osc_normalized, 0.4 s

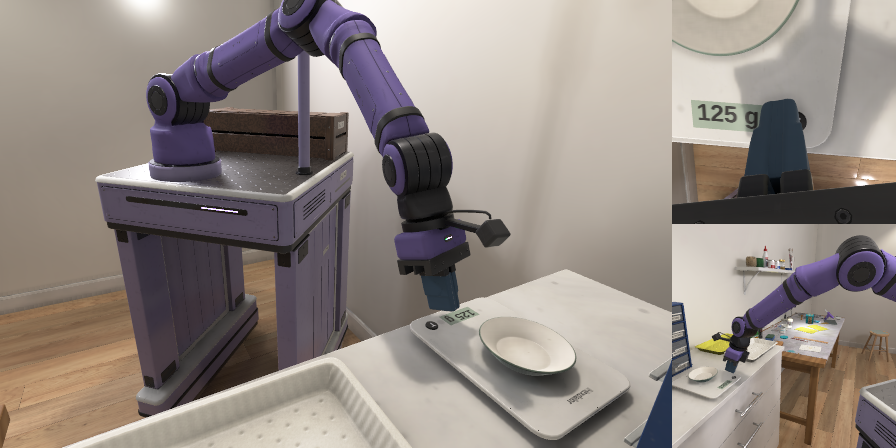R 659 641 62, 19 29 -94, 85 -52 1, 0. Camera 1134 614 336, -91 -24 -35, -27 96 2

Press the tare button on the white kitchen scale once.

[0.019, 0.010, -0.134, 0.000, 0.000, 0.000, 1.00]
